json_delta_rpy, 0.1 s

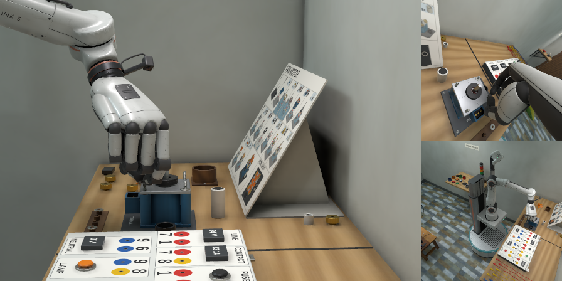R 511 99 89, 0 0 -100, 64 -77 0, 0, tips 24 50 154, 26 79 157, 9 63 92, -15 60 82, -31 59 74. Base. Camera 672 -1045 390, -4 98 -19, 100 4 0

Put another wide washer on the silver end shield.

{}
